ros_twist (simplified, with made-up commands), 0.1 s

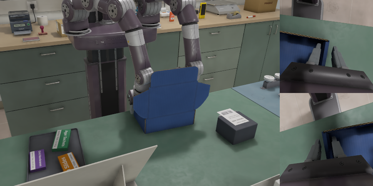R 379 -15 53, -39 0 -92, 9 100 -4, 34. L 394 221 57, -39 6 -92, 8 100 4, 34. Base. Camera 1343 -424 689, -81 36 -46, 40 92 1

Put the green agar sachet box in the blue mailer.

right_twist: {linear: {x: 0.026, y: -0.016, z: 0.125}, angular: {x: 0.01, y: -0.69, z: 0.04}}
right_gripper: {position: 0.034}
left_twist: {linear: {x: 0.026, y: 0.018, z: 0.125}, angular: {x: -0.15, y: -0.67, z: -0.06}}
left_gripper: {position: 0.034}
cmd_vel: {linear: {x: 0.000, y: 0.000}, angular: {z: 0.00}}
